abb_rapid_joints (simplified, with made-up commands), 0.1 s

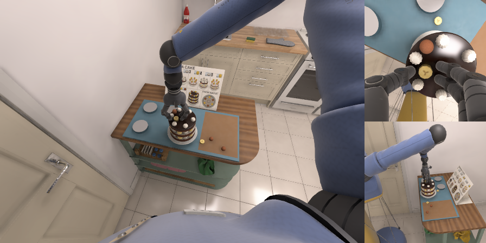R joints 114 20 -127 117 -56 7 -91, 652 -51 1030, 0 -1 -100, 5 -100 1, 40, tips 0 -32 177, 15 31 178, -15 30 178. Torso joints 826. Base. Head -8 51. Camera 133 -15 1635, 62 -8 -78, -14 -99 0
MoveAbsJ [113.5,19.9,-127.0,116.6,-55.7,7.4,-91.0], v10, fine, tool0;
g_MoveTo 39.8;
Set_thumb [0.0,-31.7,176.8];
Set_index [15.2,30.8,178.0];
Set_middle [-15.2,30.5,178.0];
Set_torso [825.7];
Set_base [0.0,0.0,0.0];
Set_head [-7.9,51.1];

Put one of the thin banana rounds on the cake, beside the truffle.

MoveAbsJ [113.5,19.9,-127.0,116.6,-55.8,7.4,-91.0], v20, fine, tool0;
g_MoveTo 28.8;
Set_thumb [0.0,-22.7,176.9];
Set_index [15.2,22.8,178.0];
Set_middle [-15.2,22.5,178.0];
